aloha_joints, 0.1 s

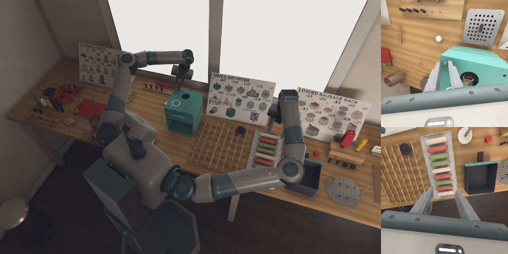R joints 111 53 -92 87 -78 105 -145, 625 -400 317, 0 0 -100, 0 -100 0, 62. L joints 112 32 -111 82 106 -102 78, 646 291 240, -17 26 -95, 52 -79 -32, 21. Torso joints 666. Base. Camera -294 -598 1446, 48 40 -78, 61 -79 -4
[1.958, 0.557, -1.945, 1.426, 1.851, -1.778, 1.368, 0.16, 1.941, 0.918, -1.608, 1.510, -1.360, 1.837, -2.527, 0.49, 0.666, 0.000, 0.000, 0.000]

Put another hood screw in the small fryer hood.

[1.989, 0.584, -1.933, 1.429, 1.859, -1.810, 1.350, 0.16, 1.942, 0.919, -1.608, 1.512, -1.360, 1.838, -2.525, 0.49, 0.666, 0.000, 0.000, 0.000]
